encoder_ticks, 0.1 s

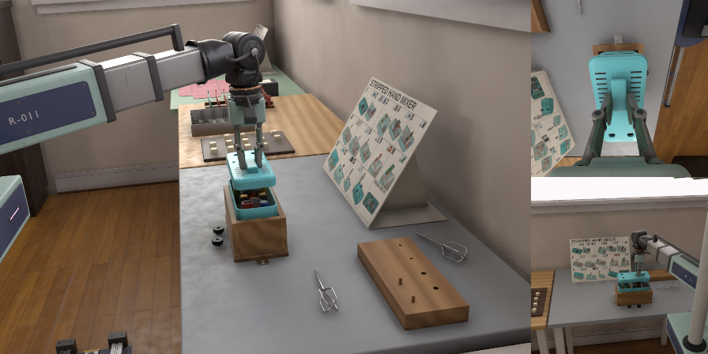R joints -26 96 73 73 0 -96 115, 594 262 193, 1 0 -100, -100 -2 -1, 21. Torso joints 686. Base. Camera 493 -791 562, 12 93 -36, 99 -14 -5
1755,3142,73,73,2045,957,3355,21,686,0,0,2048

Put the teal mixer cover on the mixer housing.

1755,3139,73,73,2046,962,3356,13,686,0,0,2048
